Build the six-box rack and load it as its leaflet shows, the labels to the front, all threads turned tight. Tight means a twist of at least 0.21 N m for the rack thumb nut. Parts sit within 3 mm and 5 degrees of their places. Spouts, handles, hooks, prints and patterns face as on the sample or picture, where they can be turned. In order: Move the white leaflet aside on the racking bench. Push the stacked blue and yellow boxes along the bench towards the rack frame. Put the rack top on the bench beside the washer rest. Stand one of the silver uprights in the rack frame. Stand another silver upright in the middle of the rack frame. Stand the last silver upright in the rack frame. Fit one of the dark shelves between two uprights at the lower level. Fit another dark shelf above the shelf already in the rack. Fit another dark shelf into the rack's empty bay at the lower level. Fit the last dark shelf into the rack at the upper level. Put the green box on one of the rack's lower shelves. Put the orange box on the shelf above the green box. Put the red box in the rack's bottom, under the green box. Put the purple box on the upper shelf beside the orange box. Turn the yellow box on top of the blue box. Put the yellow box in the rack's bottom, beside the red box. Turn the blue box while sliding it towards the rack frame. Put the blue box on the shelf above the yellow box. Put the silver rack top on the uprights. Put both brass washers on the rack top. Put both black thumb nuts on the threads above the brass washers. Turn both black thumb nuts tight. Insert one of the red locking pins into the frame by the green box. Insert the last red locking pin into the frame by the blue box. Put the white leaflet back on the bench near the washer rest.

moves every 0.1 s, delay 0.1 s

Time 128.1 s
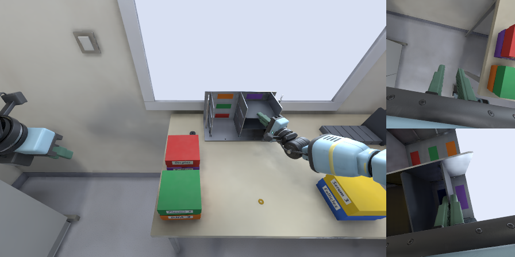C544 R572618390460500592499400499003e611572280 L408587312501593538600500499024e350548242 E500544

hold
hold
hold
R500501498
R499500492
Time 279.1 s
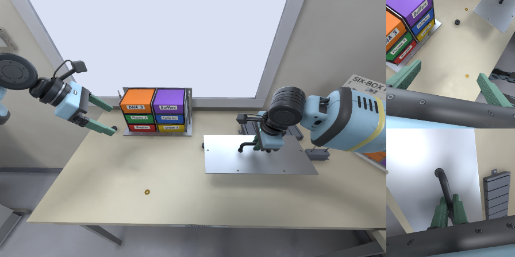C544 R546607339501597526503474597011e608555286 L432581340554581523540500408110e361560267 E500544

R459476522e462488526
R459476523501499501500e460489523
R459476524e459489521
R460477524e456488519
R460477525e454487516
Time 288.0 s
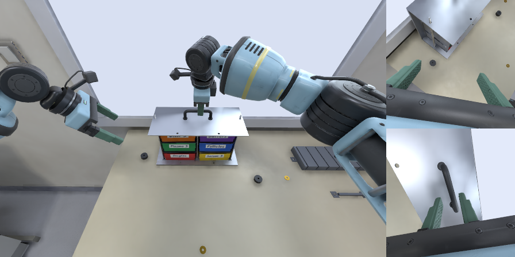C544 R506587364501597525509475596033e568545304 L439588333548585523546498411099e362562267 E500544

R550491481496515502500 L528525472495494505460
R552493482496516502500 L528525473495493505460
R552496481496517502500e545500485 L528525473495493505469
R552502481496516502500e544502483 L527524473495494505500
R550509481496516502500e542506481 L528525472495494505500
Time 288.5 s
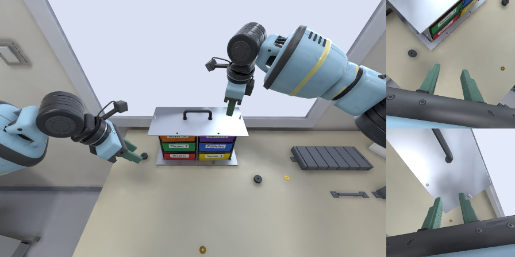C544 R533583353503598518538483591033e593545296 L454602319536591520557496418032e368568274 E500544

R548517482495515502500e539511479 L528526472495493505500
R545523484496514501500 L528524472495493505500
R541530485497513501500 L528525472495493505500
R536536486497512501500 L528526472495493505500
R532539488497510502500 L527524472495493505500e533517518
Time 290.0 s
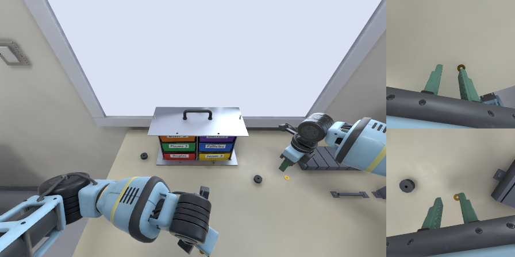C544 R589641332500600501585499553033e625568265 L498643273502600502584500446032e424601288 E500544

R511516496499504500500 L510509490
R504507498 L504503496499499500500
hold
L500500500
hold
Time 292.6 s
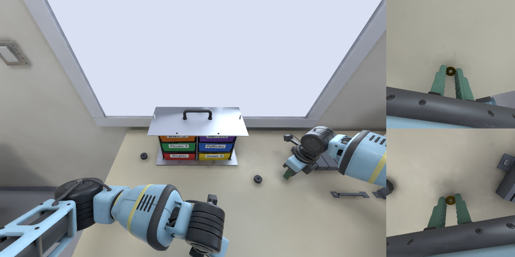C544 R592645330500600500587500549019e626568264 L499643274500600500586500448019e423598289 E500544

R481471514500498500500 L482470540500502500500e478462520
R478470515499497500500 L481469543500502500500
R477469516499497500500 L481469542500502500500
R477469516500498500500 L480469542500502501500
R477469516500498500500 L480469542500502501500
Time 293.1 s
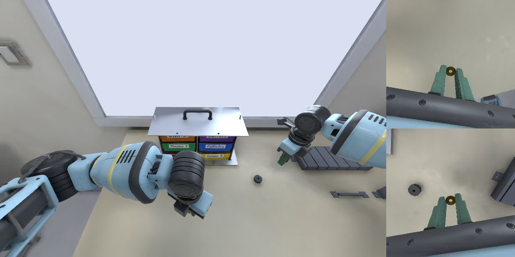C544 R581629338500600500585500553019e620564273 L489626296500600500584500445019e412581297 E500544

R477468516500498500500 L481470543500502500500
R478469516500498500500 L481470542500502500500e487473505
R478469516500498500500 L480469542500503501500e487464507
R477468517500497500500 L480469542e490465505
R477469516 L481470542501502500500e493473503
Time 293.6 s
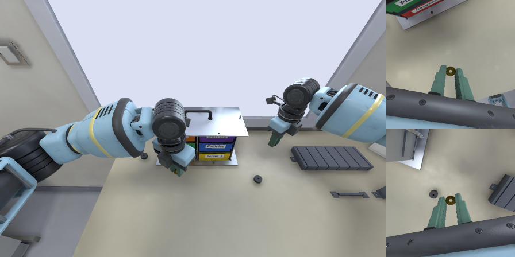C544 R569612346500600500583500556019e611558284 L479609319500600500581500441019e406565300 E500544

R477468516500498500500 L481469543501502500500
R478471516500497500500 L480472542500502501500
R477469517 L480473544500502500500
R474474519500498500500e471483518 L479479546500503500500
R471480520500497500500 L478485548
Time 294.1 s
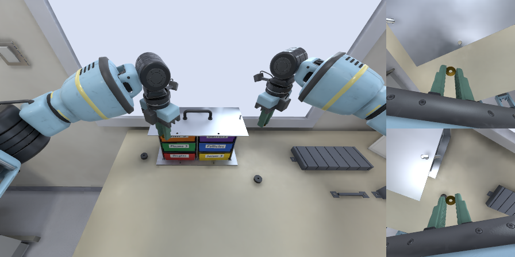C544 R556595356499600500581501559019e598551294 L469593342500600499579499438019e406555302 E500544

R471489521500497500500 L477493548501502501500
R473497519500497500500 L479499546501503501500
R478503515 L483503537
R485505511501499500500 L488505526501501501500
R493504506 L494504514
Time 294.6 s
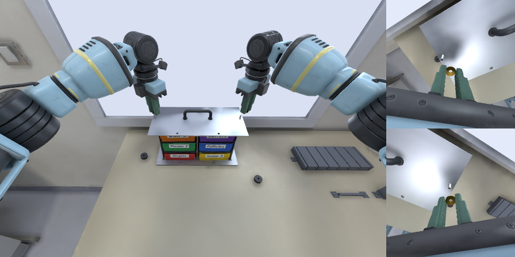C544 R542591365500600499578501563019e582548301 L458590365500600499576499435019e415550304 E500544

R498501501
L500500500
hold
hold
hold
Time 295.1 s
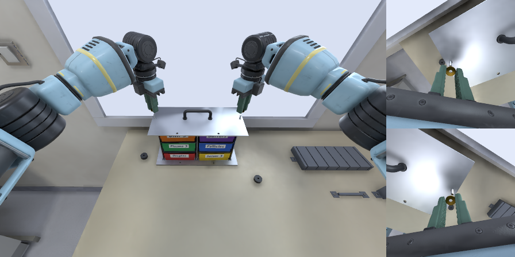C544 R541592366500600500578500563019e581548301 L457591367500600500576500435019e416550304 E500544

R500501501
hold
hold
hold
R501506501 L501506500
R502512502500499499500 L502512500
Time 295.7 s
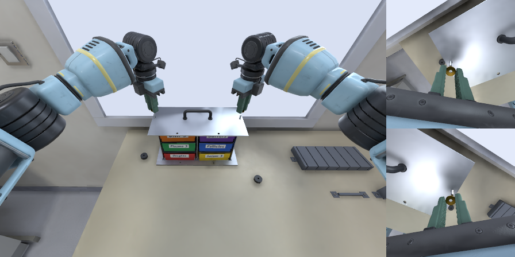C544 R541593367500600500578500563019e581549301 L457592367500600500576500435019e416551304 E500544

R502513502 L501513500
R501509501 L500509500
R501507500 L500507500500501499500
R500507500 L500506500
R500504500 L500505500500500500500
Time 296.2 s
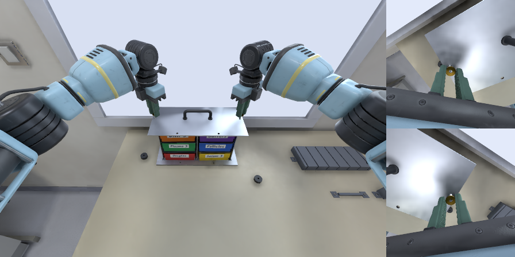C543 R542598367500600500577500564019e581551301 L458596368501600500575500434019e415553304 E500544

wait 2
L499504500
L499503500
hold
L500503499
hold
L501503499
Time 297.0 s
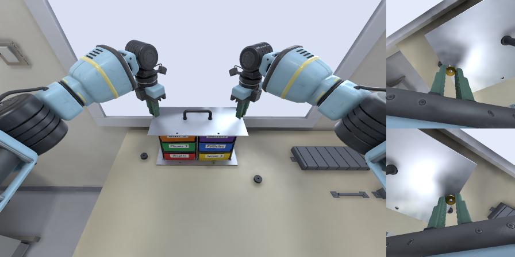C544 R542598367500600500577500564019e581552301 L458596367500600500576500434019e415553304 E500544

L501503500
L501503501
hold
L500503502
L499503501
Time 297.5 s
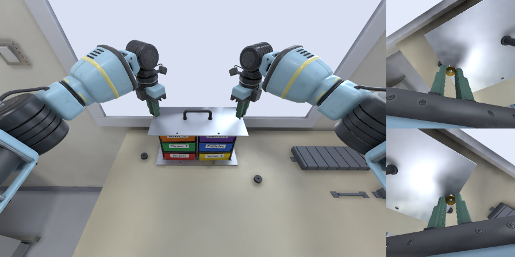C543 R542598367500600500577500564019e581552301 L458596368500600500576500435019e416553304 E500544

hold
hold
L499503500
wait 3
L498503500
L497503499e497497499
L498503499e497498499
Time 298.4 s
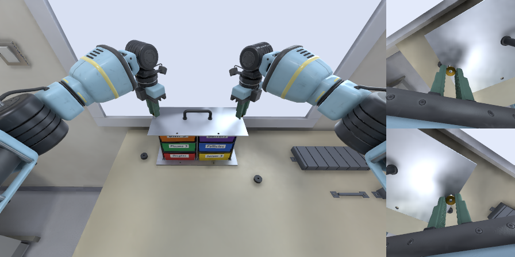C544 R542598367500600500577500564019e581551301 L458596368501600500575500434019e415553304 E500544

L499503498
L502501498
R500499500
L503499499
L504499499
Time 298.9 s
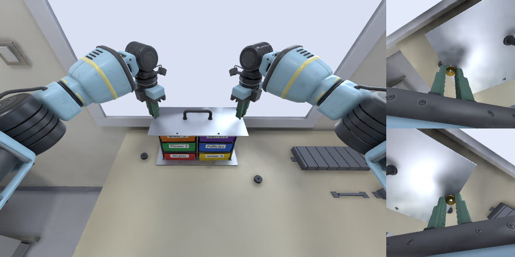C544 R542598367501600500577500564019e581551301 L457597367500600500576500435019e415553304 E500544

L504499500
L504499501
L503499502
L502499502
L501499502
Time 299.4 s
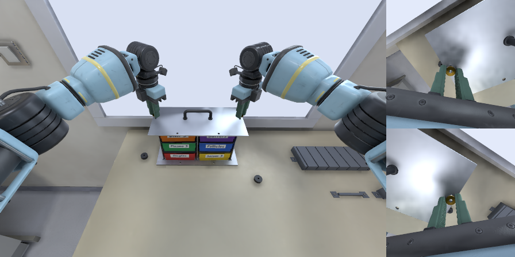C543 R542598367501600500577499564019e581552301 L458597368500600499576500435019e416553304 E500544

L500499502
L499499501
L500499500
L502499499
hold
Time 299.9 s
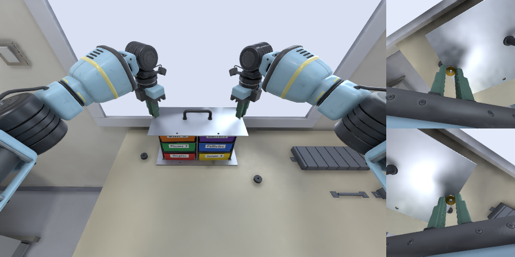C544 R542598367500600500577500564019e581552301 L457597368500600500576500435019e415553304 E500544

hold
R500505500 L501505500
R500509500 L501509500
R500511500499501501500 L501512499
R500510500500501501510 L502510500500500500510
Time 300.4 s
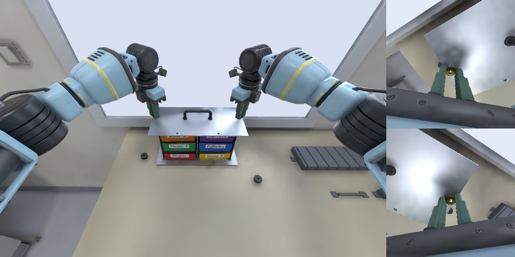C544 R542601367500600500577500564019e581553301 L457599368500600500576500435019e415554304 E500544

R500506500500500500508 L502507500500500500509
hold
hold
hold
hold
hold
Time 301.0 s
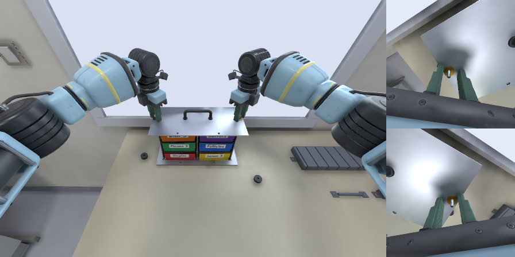C543 R541602367500600500577500564028e581554301 L458601368500600500576500435028e416555304 E500544

R502503500
hold
hold
R502494500499501500506 L499490501500500500504
R503486499499501500520 L497480500500501500518
R506481492500501500500e512488497 L493474497500507500500
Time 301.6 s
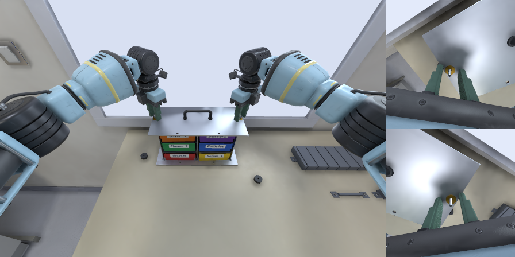C544 R542599367500600500578501563046e581552301 L457597367500600500575500434045e415553304 E500544

R509484482 L488477493500515500500
R514490472500502500500 L483480490500521500500
R517496465500503500500 L480482487500526500500
R519501461500504500500 L479484486500527500500e475491493
R519501460499504500500 L479486487499527500500
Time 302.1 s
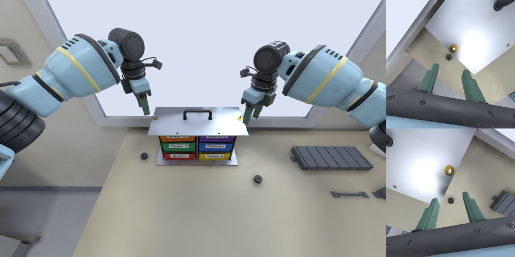C544 R549595352500600500580500559046e599552293 L448586362500600501544500410046e404549301 E500544

R519503459499504500500 L479492487499528500500
R519508460499504500500 L480501487500527500500
R517516464499503500500 L483519489500522500500
R515524468499503500500e525508477 L488537492499516500500
R512532476500503500500 L494548496499509500500
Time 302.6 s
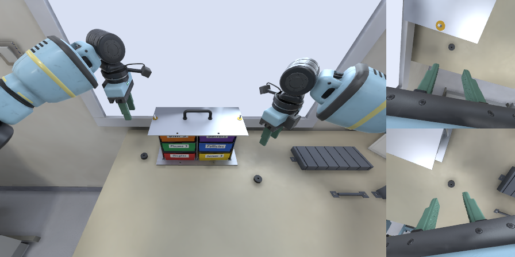C543 R559602331500600500584500554046e615556280 L438592356500600500501500400046e393553296 E500544

R508537483500503500500 L498549498
R504542490499503500500 L500550499e498521496
R502543495 L500551500e500520497
R501543498500501500500 L500550500e502521497
R500544500500501500500 L500550499e503522497
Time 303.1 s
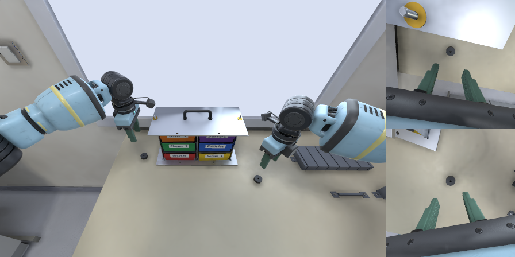C544 R561624326500600499586500550046e619564275 L438619355500600499499499400046e392565294 E500544

R500541501500502500500 L500548500
R500538499 L500546499
R500528500501501500500 L500536500
R500520500 L500526500
R500511500 L500514500
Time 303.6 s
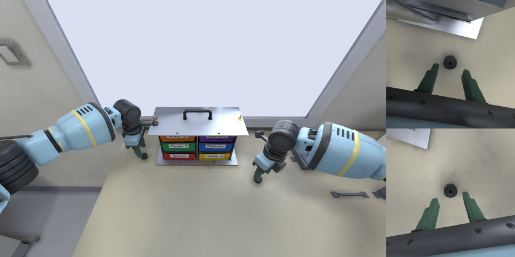C544 R561641326500600500587500549046e617572275 L438641355500600499499499400046e395574293 E500544

hold
hold
hold
R500504501500498500500 L501501499500504500500
R500508501500497500500 L501503500500508500500
R499511501500497500500 L502505500500511500500
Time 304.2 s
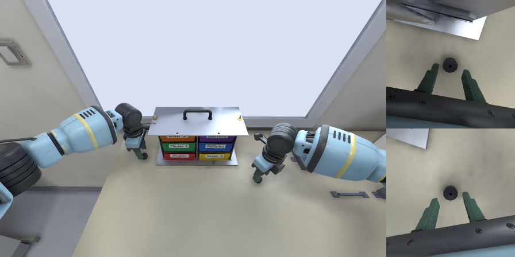C544 R561643326500600500586500550046e616573275 L438642355500600500495500400046e395575293 E500544

R500510501 L502505500500513500500
R500510501500499500500 L502507500500510500500
R500509500e498500501 L501510500501506500500
R500509500 L500513500
R500508501 L499513500
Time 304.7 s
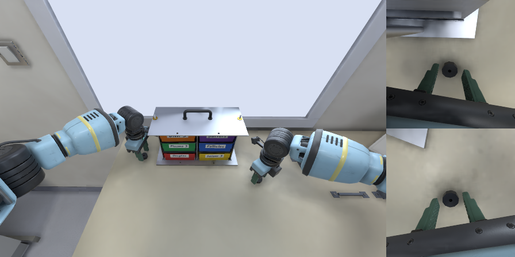C544 R561649327500600500585500552046e615574276 L439647355500600500478500402046e397577293 E500544

L500510500
R500502500
hold
R500500499500500500460 L500499500500500500460
R500500500500500500460 L500500500500500500460
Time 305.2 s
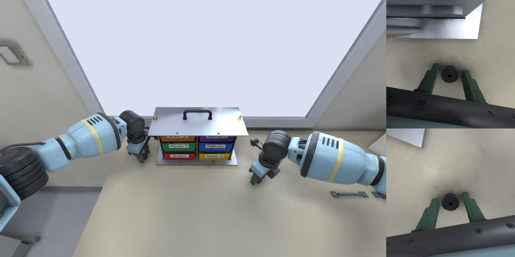C544 R561651327500600500585500552046e614575276 L439650356500600501478501402045e397578293 E500544

R500500500500500500460 L500500500500500500460
R500500500500500500468 L500500500500500500470
hold
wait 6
R500489500 L500491500
R500477501 L500480500
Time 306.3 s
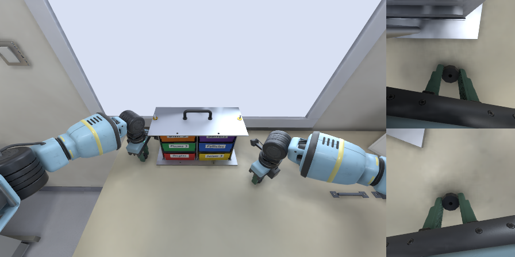C544 R561649327500600500585500552030e615574276 L439648355500600501478501402030e397578293 E500544

R500467505 L501472501500497500500
R500462508 L501469501499493500500e496484504
R500455513 L503461503499489500500e496480505
R500450516500499500500 L503455503500486500500
R500448517e497477510 L504452503500485501500
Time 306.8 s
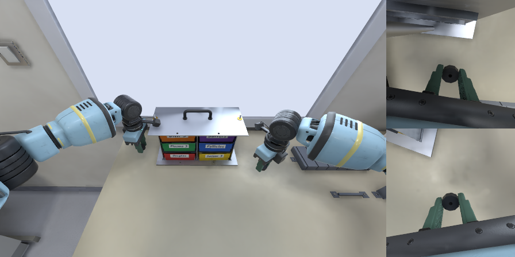C544 R561627332500600500585500553030e616566278 L440629356500600500493500400030e394569294 E500544

R500447517e495475510 L504451503500484501500
R500447517500499500500 L505452504500484500500
R499448517 L506453505500483500500
R496452520500499500500 L510457507499479500500
R490455526500498500500 L515460510499476500500
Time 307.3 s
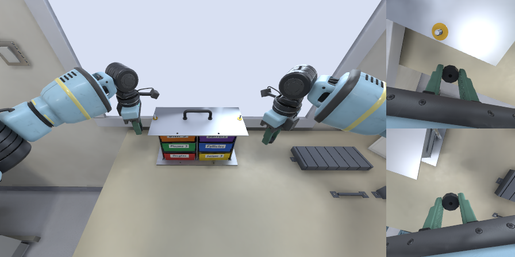C543 R560599342500600500584500554030e611554284 L443603359500600500526500404030e397558298 E500544

R480467533500497500500 L518468512500475500500
R472480538500497500500 L520475514500474500500
R467491540500496500500e452488527 L521481514500475500500e528485510
R467497538501496500500 L521486514500477501500
R474500529501495500500 L517491511501481501500
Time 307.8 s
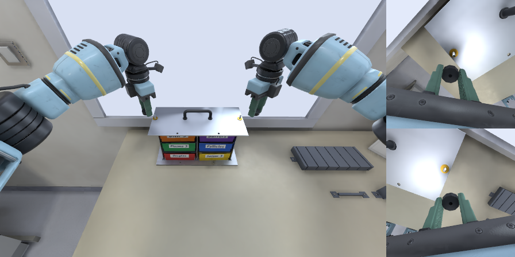C544 R546588361499600499580501559030e589547298 L454590365499600499567499426030e412550303 E500544

R482501519501495500500 L512495508501487500500
R491501510501497500500 L506497504501493500500
hold
L500500500500500500500
hold
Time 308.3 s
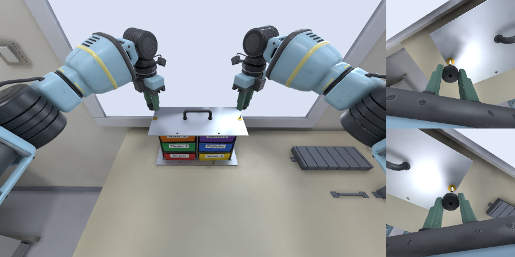C544 R541588366499600500577500563030e581546301 L457589368499600500576500435030e417549304 E500544

hold
R501509501 L501508500
R502517502 L501514500500500499500
R503519502 L500515500
R502514501 L500511501
